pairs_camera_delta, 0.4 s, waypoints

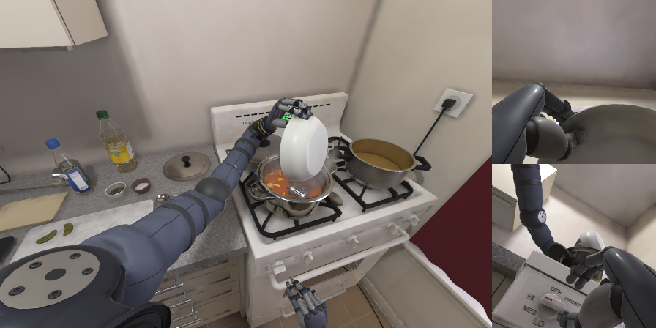R 136 378 574, -47 -55 69, 2 -79 -61, 35, tips 15 22 125, 23 72 125, 6 72 125, -10 40 66, -21 39 60. L 160 -123 513, 77 31 -55, 16 74 65, 0, tips 16 -42 123, 22 -53 125, 5 -54 125, -12 -46 120, -28 -51 109. Base. Head 32 38. Camera 1473, 0 -79 -61

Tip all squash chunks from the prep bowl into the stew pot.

R: position x=+0 y=+0 z=+0 rotation rx=+0.4 ry=+0.4 rz=-0.4 grip=-1 thumb thumb_x=+0 thumb_y=-1 thumb_z=+0 index index_x=+0 index_y=+0 index_z=+0 middle middle_x=+0 middle_y=+0 middle_z=+0 ring ring_x=+0 ring_y=+0 ring_z=+0 little little_x=+0 little_y=+0 little_z=+0 | L: position x=+10 y=+2 z=-11 rotation rx=+2.5 ry=-1.6 rz=+2.0 thumb thumb_x=+3 thumb_y=-34 thumb_z=-19 index index_x=-3 index_y=+24 index_z=-13 middle middle_x=+0 middle_y=+11 middle_z=-6 ring ring_x=+1 ring_y=+3 ring_z=-2 little little_x=+0 little_y=+0 little_z=+0 | base forward=+0 left=+0 turn_left=+0.0
